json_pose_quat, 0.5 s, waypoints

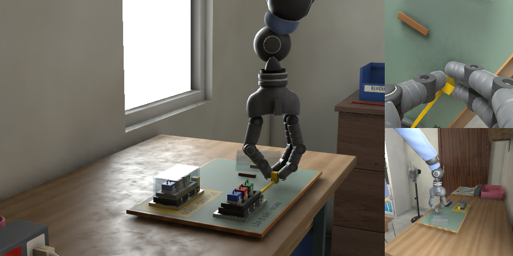R 656 70 51, -5 4 -100, -93 -38 4, 1, tips 0 -14 176, 15 5 176, -15 14 178. Camera 448 1283 406, 30 -93 -21, -95 -31 0
{"arm": {"position": [0.656, 0.070, 0.051], "rotation": [0.000, 0.829, -0.558, -0.032], "gripper": 0.001, "thumb": [0.000, -0.014, 0.176], "index": [0.015, 0.005, 0.176], "middle": [-0.015, 0.014, 0.178]}}

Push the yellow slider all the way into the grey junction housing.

{"arm": {"position": [0.657, 0.081, 0.051], "rotation": [-0.003, 0.830, -0.557, -0.031], "gripper": 0.000, "thumb": [0.000, -0.009, 0.175], "middle": [-0.015, 0.005, 0.174]}}
